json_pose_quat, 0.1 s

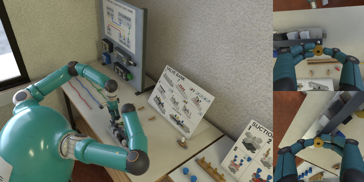R 342 -328 83, 2 -4 -100, 88 48 0, 17, tips 0 -19 130, 12 13 130, -12 16 131. L 405 -130 103, -1 1 -100, 36 93 0, 18, tips 0 19 130, 12 -16 131, -12 -17 131. Base. Camera -255 -853 1048, 61 50 -61, 64 -77 1
{"right": {"position": [0.342, -0.328, 0.083], "rotation": [0.021, 0.509, 0.860, -0.012], "gripper": 0.017, "thumb": [0.000, -0.019, 0.130], "index": [0.012, 0.013, 0.130], "middle": [-0.012, 0.016, 0.131]}, "left": {"position": [0.405, -0.130, 0.103], "rotation": [0.005, -0.183, -0.983, -0.003], "gripper": 0.018, "thumb": [0.000, 0.019, 0.130], "index": [0.012, -0.016, 0.131], "middle": [-0.012, -0.017, 0.131]}, "base": [0.000, 0.000, 0.000]}

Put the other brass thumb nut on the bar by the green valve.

{"right": {"position": [0.342, -0.327, 0.083], "rotation": [0.021, 0.509, 0.860, -0.013], "gripper": 0.002, "thumb": [0.000, -0.012, 0.127], "index": [0.012, 0.010, 0.129], "middle": [-0.012, 0.010, 0.128]}, "left": {"position": [0.402, -0.129, 0.102], "rotation": [-0.001, -0.183, -0.983, -0.001], "gripper": 0.003, "thumb": [0.000, 0.014, 0.127], "index": [0.012, -0.012, 0.129], "middle": [-0.012, -0.012, 0.128]}}
